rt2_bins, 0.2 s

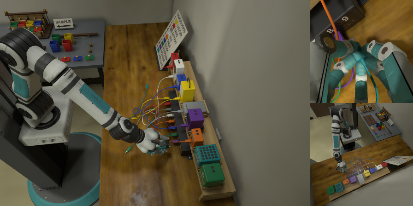R 605 -218 64, 65 1 -76, -76 1 -65, 13, tips 0 -23 146, 14 -5 148, 6 9 146, -6 8 146, -13 -5 148. Base. Camera 509 -632 906, 9 62 -78, 99 -13 1

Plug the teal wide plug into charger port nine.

0 129 127 126 129 128 128 254 128 128 128 128 128 128 128 128 128 128 128 128 128 128 128 128 128 128
